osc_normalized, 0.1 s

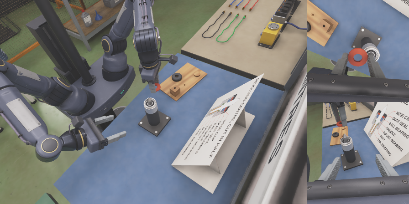R 467 -184 244, 24 86 -45, 96 -27 0, 80. L 464 51 233, 0 1 -100, 38 -93 -1, 44. Base. Camera 850 -328 832, -45 41 -79, 79 60 -14

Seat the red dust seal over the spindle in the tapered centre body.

[0.000, 0.000, 0.000, 0.000, 0.000, 0.000, -0.45, -0.002, -0.074, -0.003, -0.005, 0.000, 0.023, 0.33, 0.000, 0.000, 0.000]
